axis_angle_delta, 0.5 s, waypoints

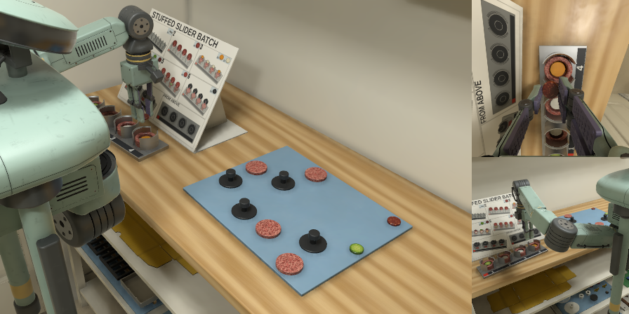R 547 328 96, 0 0 -100, -99 -11 0, 25. Base. Camera -61 -776 757, 54 64 -54, 77 -64 2

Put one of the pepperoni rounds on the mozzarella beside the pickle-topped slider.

position: -2.8 12.7 -0.8; rotation: 1.00 -0.05 -0.06 0.4; gripper: 2.4
